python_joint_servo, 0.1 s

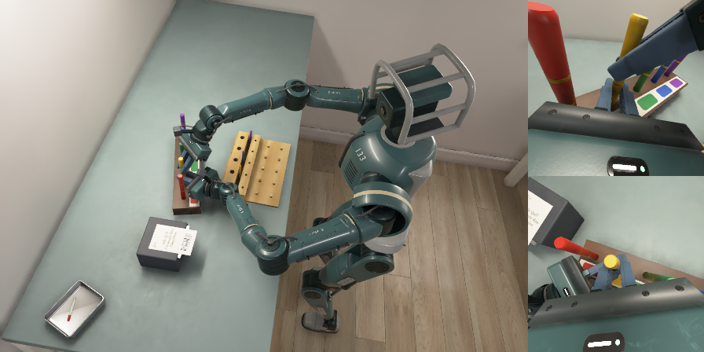R joints 94 -8 -94 34 -79 56 -9, 669 108 122, 38 43 -82, 76 -65 1, 15. L joints 83 37 -104 90 -4 -32 -81, 672 107 75, 89 -34 -28, -36 -93 0, 14. Torso joints 443. Base. Camera 293 898 1219, 8 -60 -80, -97 -22 7
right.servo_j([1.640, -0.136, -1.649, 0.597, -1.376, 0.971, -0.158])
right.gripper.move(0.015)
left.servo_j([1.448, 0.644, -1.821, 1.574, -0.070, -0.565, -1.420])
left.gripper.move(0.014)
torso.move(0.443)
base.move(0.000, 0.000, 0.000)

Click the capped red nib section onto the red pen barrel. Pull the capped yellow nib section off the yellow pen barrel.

right.servo_j([1.661, -0.139, -1.637, 0.586, -1.367, 0.992, -0.163])
right.gripper.move(0.000)
left.servo_j([1.443, 0.642, -1.825, 1.568, -0.071, -0.562, -1.420])
left.gripper.move(0.000)
